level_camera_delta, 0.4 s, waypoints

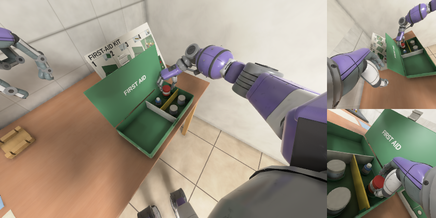R 11 479 478, -17 99 -4, -97 -17 -17, 38, tips 15 14 125, 24 68 126, 6 66 125, -10 43 56. L -274 173 190, 0 100 0, -26 0 -97, 41, tips 15 -19 124, 24 -74 126, 6 -74 126, -10 -40 66. Base. Head -25 55. Camera 545, 0 82 57, 100 0 0

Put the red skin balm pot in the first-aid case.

R500506500500500500485t500514498i498493498m500495498r500500500 L500500500500500500501t500501500r500500500 B500500500 E501500
